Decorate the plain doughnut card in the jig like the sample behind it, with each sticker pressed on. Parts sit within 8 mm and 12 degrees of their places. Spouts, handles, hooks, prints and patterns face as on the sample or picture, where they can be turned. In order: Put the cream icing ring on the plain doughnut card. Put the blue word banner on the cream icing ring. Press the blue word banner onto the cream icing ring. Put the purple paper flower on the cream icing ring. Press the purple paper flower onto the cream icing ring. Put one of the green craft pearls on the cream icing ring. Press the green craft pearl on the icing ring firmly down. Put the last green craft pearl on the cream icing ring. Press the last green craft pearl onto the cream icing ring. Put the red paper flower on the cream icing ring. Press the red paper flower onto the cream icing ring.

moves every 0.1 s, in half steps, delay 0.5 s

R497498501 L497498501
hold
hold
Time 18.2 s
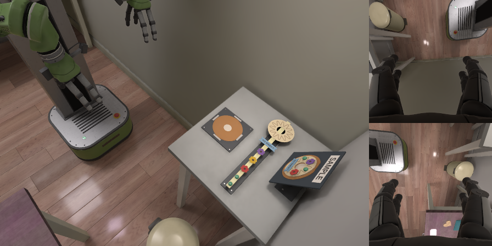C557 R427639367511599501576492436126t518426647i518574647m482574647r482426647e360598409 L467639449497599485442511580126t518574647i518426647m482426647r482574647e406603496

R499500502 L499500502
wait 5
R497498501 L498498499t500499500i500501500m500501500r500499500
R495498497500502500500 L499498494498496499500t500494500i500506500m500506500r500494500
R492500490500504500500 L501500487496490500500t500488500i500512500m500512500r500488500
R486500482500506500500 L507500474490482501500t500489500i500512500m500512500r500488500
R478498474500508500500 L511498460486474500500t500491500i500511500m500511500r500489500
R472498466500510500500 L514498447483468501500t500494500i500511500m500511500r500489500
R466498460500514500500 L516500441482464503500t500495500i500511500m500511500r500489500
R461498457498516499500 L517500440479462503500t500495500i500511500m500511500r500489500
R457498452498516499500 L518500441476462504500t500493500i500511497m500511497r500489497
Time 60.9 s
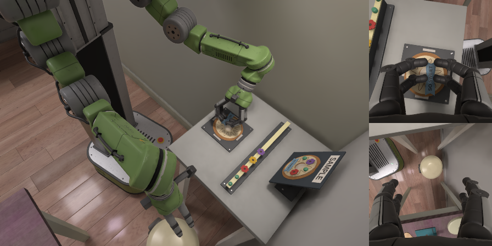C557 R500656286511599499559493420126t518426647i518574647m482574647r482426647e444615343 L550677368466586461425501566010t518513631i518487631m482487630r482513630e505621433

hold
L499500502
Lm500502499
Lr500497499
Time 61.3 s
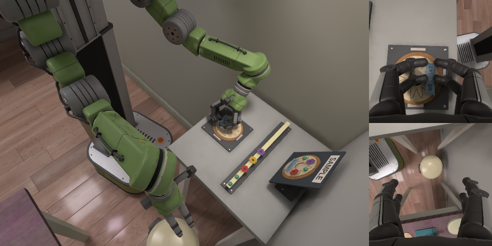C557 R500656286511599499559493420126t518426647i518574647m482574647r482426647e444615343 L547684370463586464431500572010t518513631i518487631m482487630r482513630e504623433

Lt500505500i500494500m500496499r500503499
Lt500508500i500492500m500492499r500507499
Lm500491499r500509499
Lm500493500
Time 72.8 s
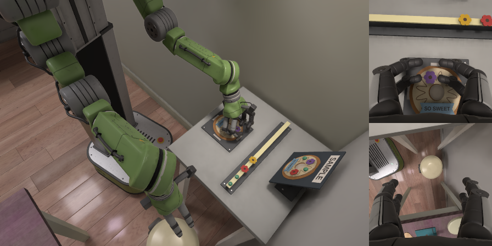C557 R500656286511599499559493420126t518426647i518574647m482574647r482426647e444615343 L567684362538584461428500431028t518522631i518478631m482475630r482523631e488626440

L485502490490500508500
L495510497
L499514502
L499518502
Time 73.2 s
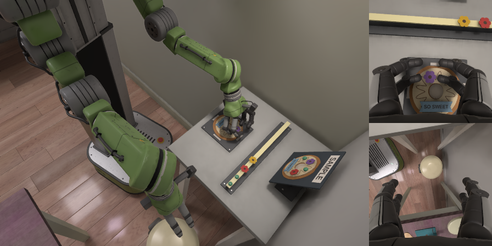C557 R500656286511599499559493420126t518426647i518574647m482574647r482426647e444615343 L567683362536584459428496430028t518522631i518478631m482475632r482522631e488625440

hold
Lm500499503
Lm500498504
Lm500498505
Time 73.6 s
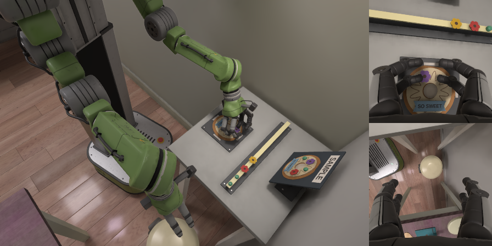C557 R500656286511599499559493420126t518426647i518574647m482574647r482426647e444615343 L565683359531583454429488431028t518522631i518478631m482478630r482522631e488625440

L494510501t500502500i500498500m500495505r500502500
L494494501
L495478497499502502500m500494505r500502500
L495466471495508497500
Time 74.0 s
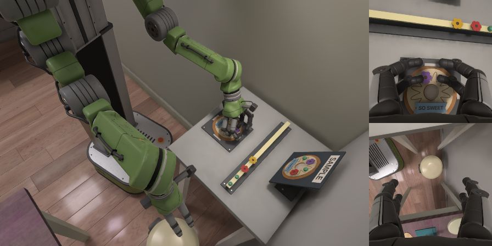C557 R500656286511599499559493420126t518426647i518574647m482574647r482426647e445615343 L565683359532583454429489431028t518522631i518478631m482479628r482522631e488626440

L491462443491518492500m500499500
L488468422491526487500m500502498
L485478410490530486500
L485482403490530486500
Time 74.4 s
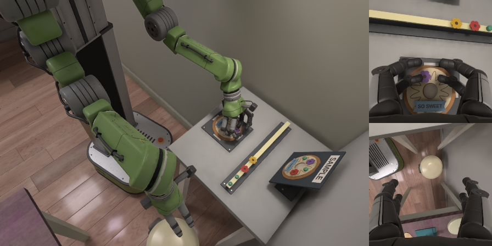C557 R500656286511599499559493420126t518426647i518574647m482574647r482426647e445615343 L565682359531583454429489431031t518524631i518477631m482476632r482523631e488625440

L485482401488530485500m500501499
L484480402488532485500
L485482408490532486500
L486490420489528488500
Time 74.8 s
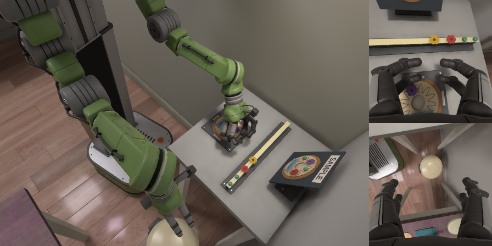C557 R500656286511599499559493420126t518426647i518574647m482574647r482426647e444615343 L563675345529579446419490443032t518524631i518476631m482475632r482524631e490624436

L489502439490524489500
L494520465494514494500
L497530486
L498522499
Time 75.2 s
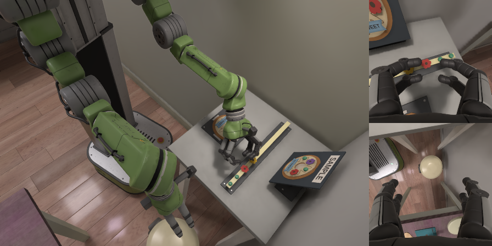C557 R500656286511599499559493420126t518426647i518574647m482574647r482426647e444615343 L560672323523571434407496464032t518524631i518476631m482476631r482524631e496623427

L499506502
hold
hold
hold
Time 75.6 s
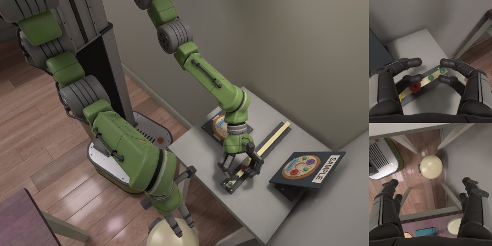C557 R500656286511599499559493420126t518426647i518574647m482574647r482426647e444615343 L558674311517567428403500477032t518524631i518476631m482476631r482524631e500622418

hold
L499504502t500497500i500503500m500503500r500497500
L497506501t500495500i500505500m500505500r500495500
L497506501i500505500m500505500r500495500
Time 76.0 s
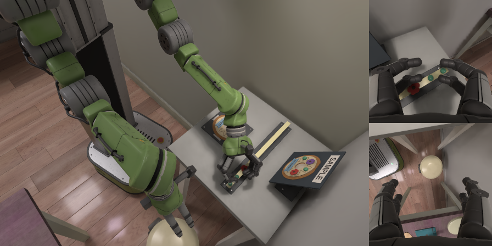C557 R500656286511599499559493420126t518426647i518574647m482574647r482426647e444615343 L558676311517567427403500477032t518524631i518476631m482476631r482524631e501622418

L499504502t500497500i500505500m500505500r500495500
L499504502t500498500i500505500m500505500r500495500
Lt500498500i500505500m500505500r500495500
L499500502t500497500i500505500m500505500r500495500
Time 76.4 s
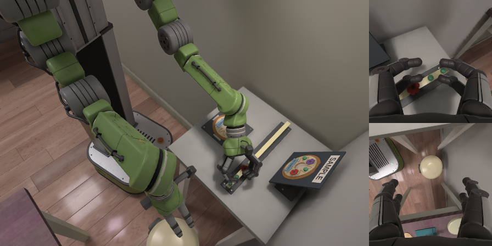C557 R500656286511599499559493420126t518426647i518574647m482574647r482426647e444615343 L557677311517567428403500477029t518522631i518478631m482477631r482523631e501622418

Lt500496500i500505500m500505500r500495500
Lt500496500i500505500m500505500r500495500
Lt500496500
Lt500496500m500500499r500500499
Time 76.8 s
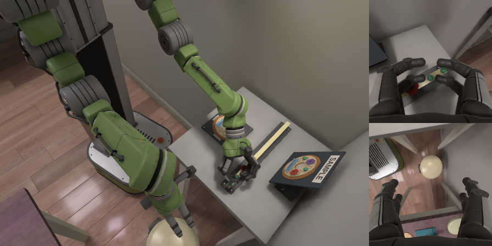C557 R500656286511599499559493420126t518426647i518574647m482574647r482426647e444615343 L557678311517567427403500477019t518518631i518484631m482484631r482516631e501622417

Lt500500499m500502499r500498499
Lt500499499i500504498m500505497r500495497
Lt500498498i500507496m500509496r500492496
Lt500496498i500507495m500510495r500490495
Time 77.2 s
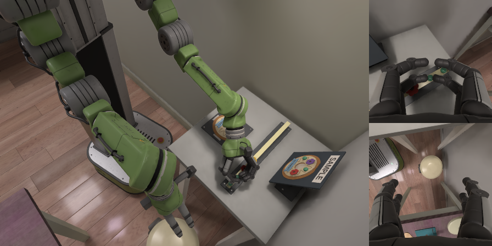C557 R500656286511599499559493420126t518426647i518574647m482574647r482426647e444615343 L557678311517567427403500477009t518514631i518489631m482488631r482512631e501622417

Li500505497
Lt500499499
Lt500501500i500500501m500507496r500493496
Lt500503501i500497502m500505498r500496498
Lt500502501
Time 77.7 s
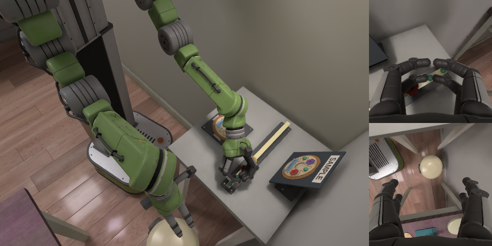C557 R500656286511599499559493420126t518426647i518574647m482574647r482426647e444615343 L557678311517567427403500477002t518511630i518494629m482488631r482512631e501622417

Lt500499499i500500499m500507496r500493496
Lt500497498i500504497m500510494r500490494
L499494502r500490495
L500486504i500503499m500510495
L500474514t500500501i500499501m500507497r500493497
L502468530t500502502i500497502m500505498r500496498
L504480561
L507494590t500500499i500501500m500507496r500493496
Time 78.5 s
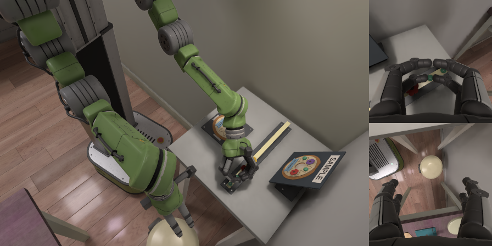C557 R500656286511599499559493420126t518426647i518574647m482574647r482426647e444615343 L557678311517567427403500477000t518510628i518495628m482488631r482512631e501622417

L508502604t500497498i500504497m500510494r500490494
L508502607500500500500
L508504607i500503498
L509504605t500501501i500500501m500507496r500493497
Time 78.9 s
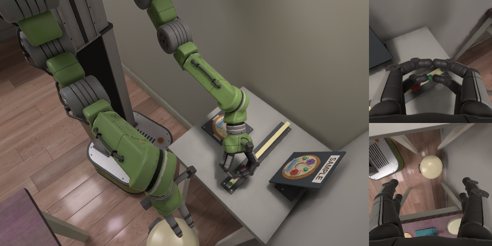C557 R500656286511599499559493420126t518426647i518574647m482574647r482426647e444615343 L558674314517567428403500477000t518511629i518495628m482488631r482512631e500622420

L509504605t500503501i500497502m500505497r500496498
L509504605
L509512602t500499500i500500499m500507496r500493496
L509520591t500497499i500504498m500510495r500490495
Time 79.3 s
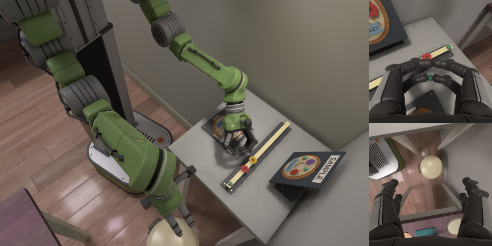C557 R500656286511599499559493420126t518426647i518574647m482574647r482426647e444615343 L559673334517567427403500477000t518510628i518496627m482488631r482512631e493626434

L504530557
L502538523t500498499
L501530506t500501500i500499500m500507496r500493496
L499518502t500502501i500497502m500504498r500496498
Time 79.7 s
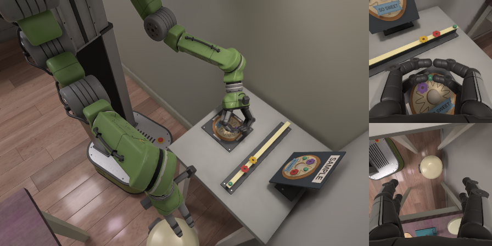C557 R500656286511599499559493420126t518426647i518574647m482574647r482426647e444615343 L561674357517567428403500477001t518512629i518495629m482488631r482512631e486628444

L497508501
Lt500499500i500501500m500507496r500493496
Lt500497498i500504497m500510494r500490494
hold
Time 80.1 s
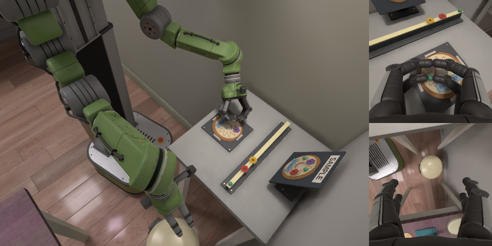C557 R500656286511599499559493420126t518426647i518574647m482574647r482426647e444615343 L563680370517567427403500477000t518510629i518497627m482488631r482512631e482629448

Lr500490495
Lt500501500i500499500m500507496r500493496
Lt500501501i500498501m500506496r500494497
Lt500504502i500493502m500501498r500499498
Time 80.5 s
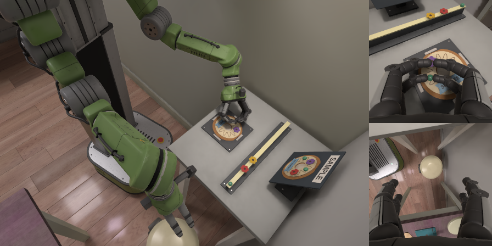C557 R500656286511599499559493420126t518426647i518574647m482574647r482426647e444615343 L563683370517567428403500477001t518511629i518495629m482488631r482512631e482630448

Lt500507502i500488503m500496499r500505499
Lt500507502i500487503m500494500r500507500
Lr500507501
Lt500502500r500506500
Lm500498500r500504501
hold
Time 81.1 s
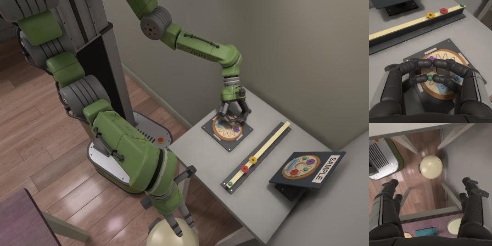C557 R500656286511599499559493420126t518426647i518574647m482574647r482426647e444615343 L563683370517567428403500477001t518511629i518494628m482488631r482512631e482630448

hold
hold
L499494502
L497486501498500503500
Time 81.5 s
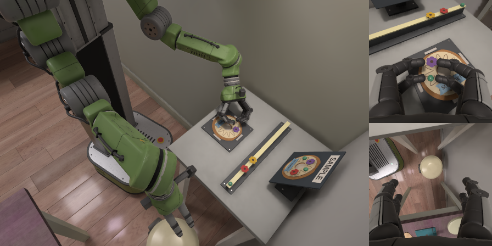C557 R500656286511599499559493420126t518426647i518574647m482574647r482426647e444615343 L563683370517567428403500477020t518518631i518482631m482482631r482518630e482630447

L490482496498500506500r500499500
L476488492498500506500
L475496491498500506500r500498500
L485504498
L496508500
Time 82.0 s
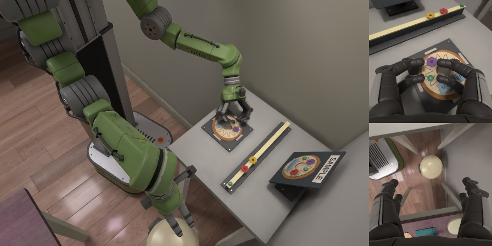C557 R500656286511599499559493420126t518426647i518574647m482574647r482426647e444615343 L563682370517567428403499477021t518519630i518481631m482481631r482520631e482630448

L499510502
L499510502
L499514502
L498516503
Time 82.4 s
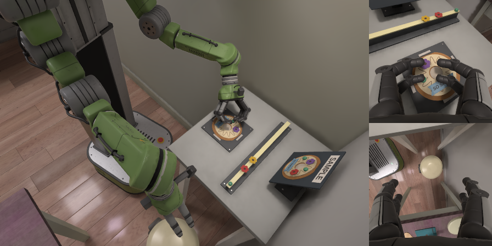C557 R500656286511599499559493420126t518426647i518574647m482574647r482426647e444615343 L559681368514567427403495477021t518519630i518481631m482481631r482519631e481629448

Lm500498503
Lm500497504
Lm500496504
Lm500495505
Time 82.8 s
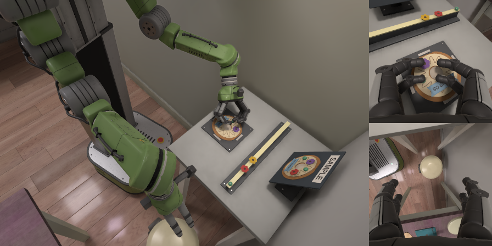C557 R500656286511599499559493420126t518426647i518574647m482574647r482426647e444615343 L559682368514567427403495477021t518519630i518481631m482483629r482519631e481629448

L493504503t500506500i500495500m500488505r500505500
L493486503m500487505
L493472484t500504500m500486504
L493462451498502499500m500494501
L490468423499506497500m500502498
L488478407499506497500m500505498
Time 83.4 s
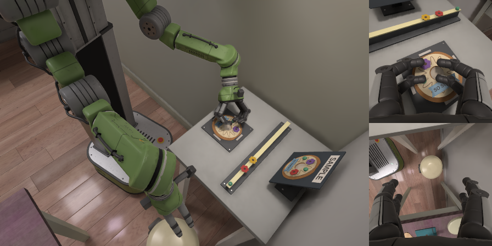C557 R500656286511599499559493420126t518426647i518574647m482574647r482426647e445615343 L559682368514567427403496477021t518518630i518481631m482484628r482519631e482629448

L486486402499506497500
L486488402499508497500
L486486402499508497500
L486486402499506497500
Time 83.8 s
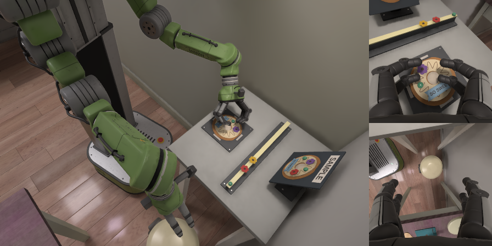C557 R500656286511599499559493420126t518426647i518574647m482574647r482426647e445615343 L558677363514567427403495477031t518524630i518477631m482471633r482523631e482628447

L485486401501506498500
L486486402501506498500
L487492404499506497500
L488500410499506497500
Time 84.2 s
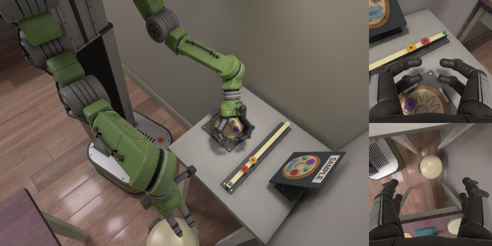C557 R500656286511599499559493420126t518426647i518574647m482574647r482426647e444615343 L555674342511567427402497483031t518524630i518477631m482475631r482523631e490627439

L490512433499504497500
L494526468
L499526494
L501512503
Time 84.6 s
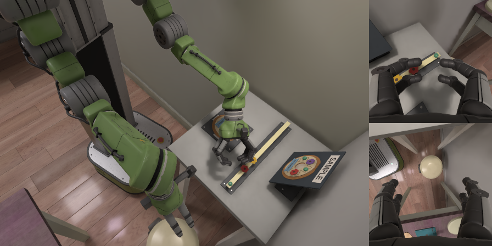C557 R500656286511599499559493420126t518426647i518574647m482574647r482426647e444615343 L552671320508567427401499487031t518524630i518477631m482476631r482523631e498623425

hold
hold
hold
L499504502t500498501i500503500m500503500r500497500
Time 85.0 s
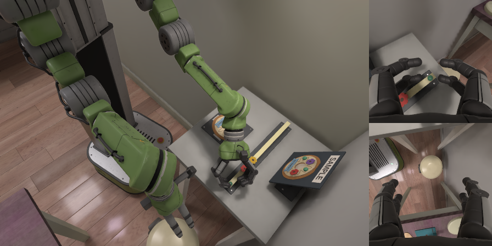C557 R500656286511599499559493420126t518426647i518574647m482574647r482426647e444615343 L550674305507567426400500490031t518524630i518477631m482476631r482523631e502619414

L499508502499502502500t500496501i500505500m500505500r500494500
L499508502t500496500i500505500m500505500
L499506502500500500500t500496500i500505500m500505500r500494500
L498504503i500505500m500505500r500494500
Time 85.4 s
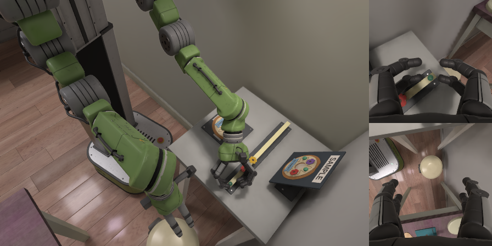C557 R500656286511599499559493420126t518426647i518574647m482574647r482426647e444615343 L551676305507567426400500490031t518524630i518477631m482476631r482523631e502620414

L498502503t500497500i500505500m500505500r500494500
Lt500497500i500505500m500505500r500494500
Lt500496500i500505500m500505500
Lt500496500i500505500m500505500
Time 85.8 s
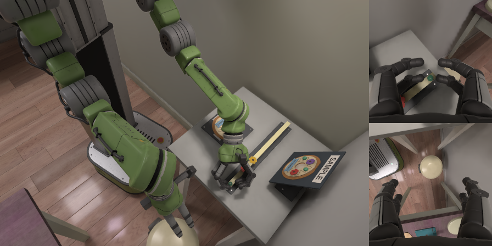C557 R500656286511599499559493420126t518426647i518574647m482574647r482426647e444615343 L551678305506567426400499491023t518520631i518481631m482480631r482518631e503620413

Lt500496499r500499499
Lt500495500m500501500
Lt500499498i500502498m500504497r500495497
Lt500499498i500505497m500507496r500492496
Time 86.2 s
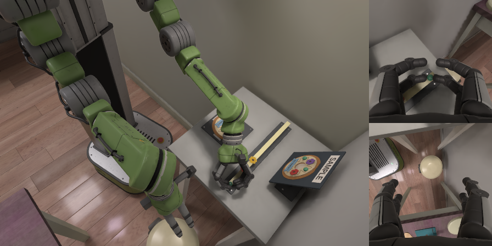C557 R500656286511599499559493420126t518426647i518574647m482574647r482426647e444615343 L550678305507567426400500491014t518516631i518487631m482486631r482512631e503620413

Lt500498497i500507495m500509494r500489494
hold
L501494503i500503498
L500486504
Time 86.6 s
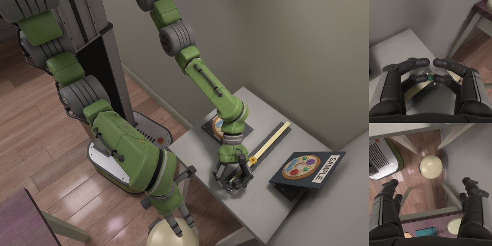C557 R500656286511599499559493420126t518426647i518574647m482574647r482426647e444615343 L550678305507567426400500491004t518511631i518491631m482488631r482512631e503620413

L502474515t500503502i500497503m500504498r500495498
L505470534i500497502
L509480565t500501501i500498501m500505497r500494497e485520547
L512494593t500498498i500503498m500509495r500491495e478530564
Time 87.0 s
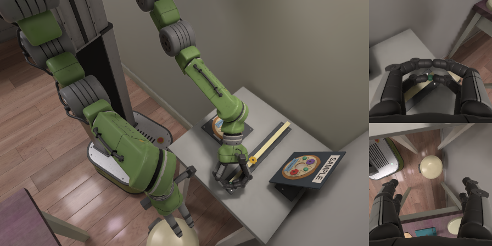C557 R500656286511599499559493420126t518426647i518574647m482574647r482426647e444615343 L550678305507567426400500491000t518510628i518496627m482488631r482512631e503620413

L516502607t500497498i500504497m500510495r500490494
L516504609
L516506609i500502499
L514506608
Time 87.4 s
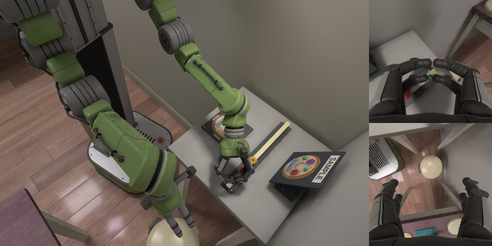C557 R500656286511599499559493420126t518426647i518574647m482574647r482426647e444615343 L551673310507567426400500491002t518512630i518494629m482488631r482512631e501620416

L515510604t500503502i500497503m500504498r500495498
L514518594i500497502
L509530560t500501501i500498501m500505497r500494497
L503540525t500498499i500503498m500509495r500491495
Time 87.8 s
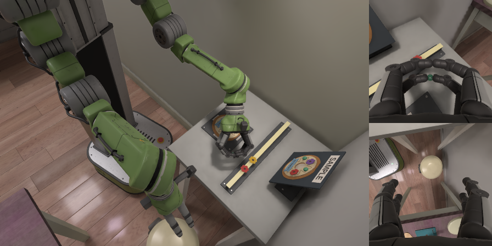C557 R500656286511599499559493420126t518426647i518574647m482574647r482426647e444615343 L555674332507567426400500491000t518510628i518496627m482488631r482512631e496626431

L500532507t500496498i500504497m500510495r500490494
L501518503t500497498
L500506500i500502499
Lt500501500i500499501m500507496r500492496
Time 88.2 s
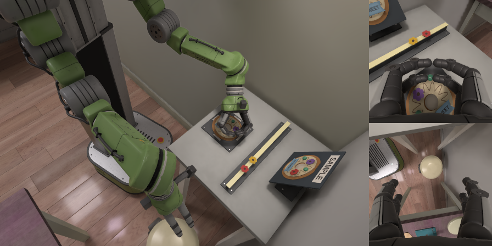C557 R500656286511599499559493420126t518426647i518574647m482574647r482426647e444615343 L558677353507567426400500491002t518512630i518494629m482488631r482512632e490628441

Lt500503501i500496502m500504497r500495497
Li500497502m500504498
Lt500499500i500501500m500507496r500492496
Lt500497499i500504498m500510495r500490495
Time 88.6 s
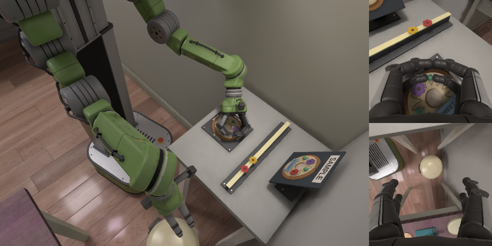C557 R500656286511599499559493420126t518426647i518574647m482574647r482426647e444615343 L558683354507567426400500491000t518510628i518496627m482488631r482512632e489630442

hold
Lt500501500i500499499m500506496r500494496
Lt500506502i500491502m500499498r500501498
Lt500508503i500486503m500494500r500506499
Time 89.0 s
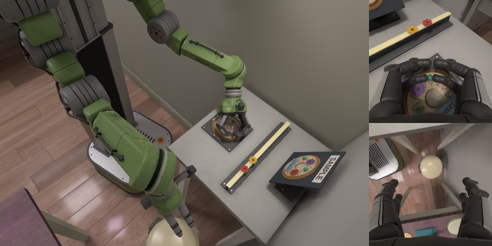C557 R500656286511599499559493420126t518426647i518574647m482574647r482426647e444615343 L558683354507567426400500491003t518512629i518494629m482488631r482512631e489630442

Lt500507502m500494500r500507500
hold
hold
Lr500501500
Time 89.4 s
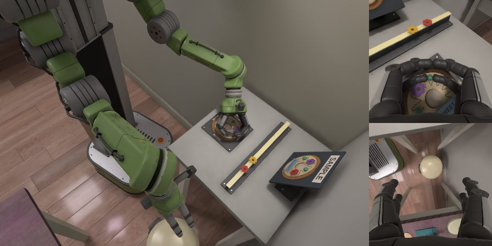C557 R500656286511599499559493420126t518426647i518574647m482574647r482426647e444615343 L558683354507567426400500491000t518511629i518495627m482488631r482512631e489630442

hold
hold
hold
L496490502499500502500
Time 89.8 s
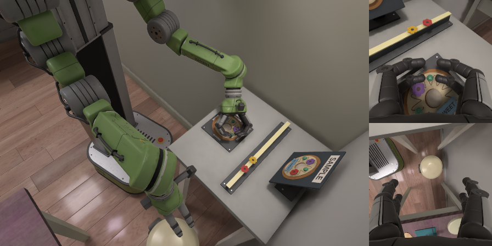C557 R500656286511599499559493420126t518426647i518574647m482574647r482426647e444615343 L558683354507567426400500491021t518519631i518482630m482482631r482518631e489630442

L494482501500500504500
L483484497498500506500
L474490493498500506500
L479500496500500504500
L491506499
L497510501
L499510502
